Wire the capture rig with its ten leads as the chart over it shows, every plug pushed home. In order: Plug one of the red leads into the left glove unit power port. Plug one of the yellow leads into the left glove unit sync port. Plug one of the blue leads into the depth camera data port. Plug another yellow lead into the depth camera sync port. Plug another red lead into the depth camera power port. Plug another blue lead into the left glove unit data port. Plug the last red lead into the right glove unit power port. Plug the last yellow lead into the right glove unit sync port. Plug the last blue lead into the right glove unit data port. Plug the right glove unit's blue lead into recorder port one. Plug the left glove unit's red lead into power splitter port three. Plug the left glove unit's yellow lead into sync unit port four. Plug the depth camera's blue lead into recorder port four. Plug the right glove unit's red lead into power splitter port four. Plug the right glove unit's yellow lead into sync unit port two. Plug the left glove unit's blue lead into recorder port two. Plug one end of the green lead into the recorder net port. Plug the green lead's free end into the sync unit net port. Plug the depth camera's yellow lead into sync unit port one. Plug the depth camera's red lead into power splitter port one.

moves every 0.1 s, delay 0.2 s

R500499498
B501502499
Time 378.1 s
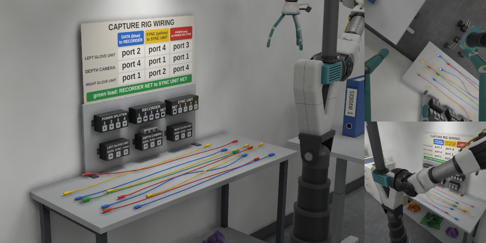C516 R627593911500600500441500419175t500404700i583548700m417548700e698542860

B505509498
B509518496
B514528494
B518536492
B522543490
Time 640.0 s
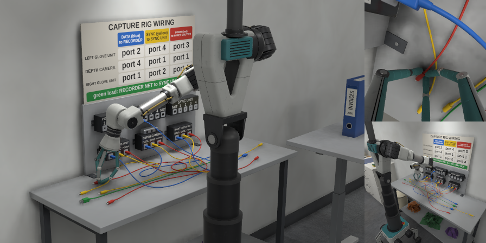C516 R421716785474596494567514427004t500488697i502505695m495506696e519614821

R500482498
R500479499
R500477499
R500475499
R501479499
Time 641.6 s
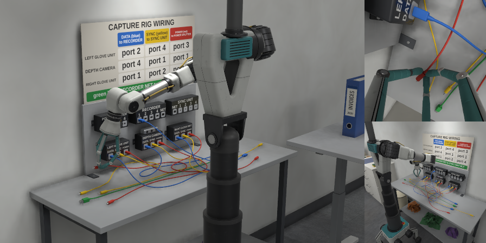C516 R422699786473596496560514421005t500488698i503505696m495506697e521606827

R519464512501523500500
R518469512500524500500
R517475511500524500500t500522492i480485489m522484488
R516478511500524500500t500519493i483487491m519486490
R517479511500524500500
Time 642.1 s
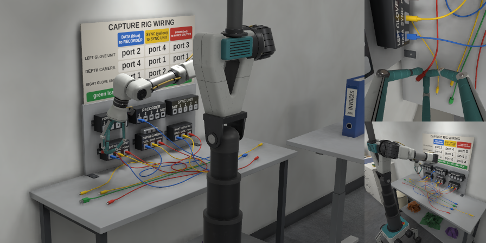C516 R429685792473596506529514405005t500488698i503505696m495506697e527602832

R519478513501524500500
R520477513501524500500
R520477514501524499500
R520478514500524499500
R517480514500524500500
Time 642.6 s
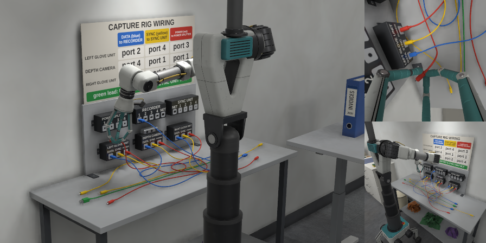C516 R438676799477596515494514401005t500488698i503505696m495506697e532601835

R515482513500524500500
R512485511500524500500
R510487510500523499500
R507488516501519499500e502494503
R503489522501516500500
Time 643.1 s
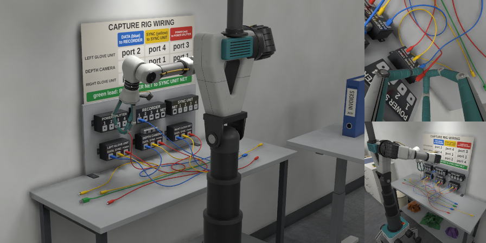C516 R444669805483596522459514410005t500488698i503505696m495506697e534600837

R497494523501512500500
R492500518500509500500
R492502510
R495501504500503500500
hold
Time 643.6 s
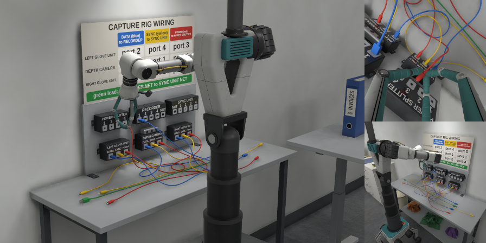C516 R443667814488596525444514418005t500488698i503505696m495506697e534598837

hold
hold
R498499500500499499500
R496499502499499498500t500520492i482487490m520485489
R494499503499499498500
R495499503
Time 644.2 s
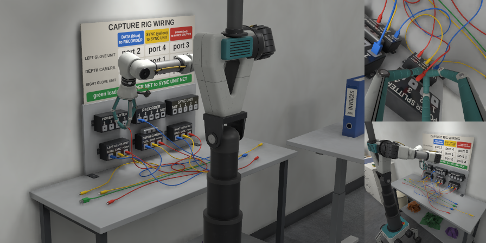C516 R443667815489596525444514419005t500488698i503505696m495506697e533598836

R496499503
R497498503
R497498503
R496499503
R497499502503500502500t500522492i481486490m522484489
